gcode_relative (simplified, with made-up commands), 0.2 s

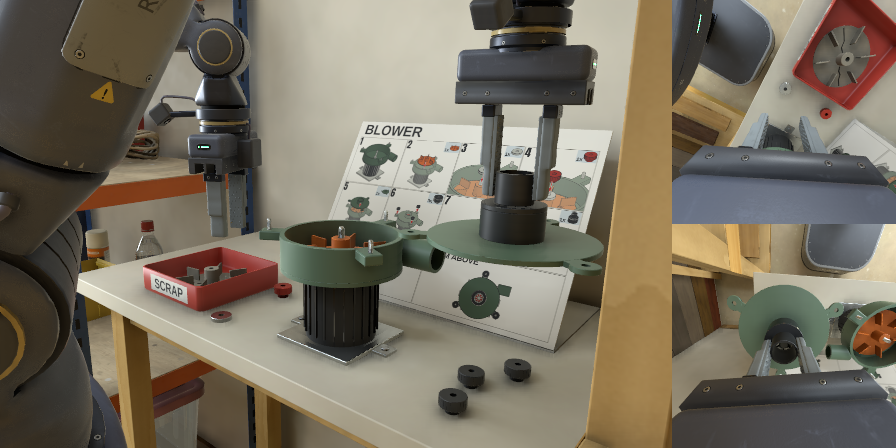R 468 -339 227, 0 0 -100, -20 98 0, 35. L 402 31 141, 0 -1 -100, 88 48 0, 44. Base. Camera -8 -564 304, 70 68 -23, 69 -72 0

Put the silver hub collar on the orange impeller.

T1 G91 G1 X-0.1 Y0.4 Z0.1 A0.0 B0.0 C0.0 S24.8
T2 G91 G1 X-5.8 Y13.0 Z-43.8 A-0.1 B0.0 C-6.9 S44.4
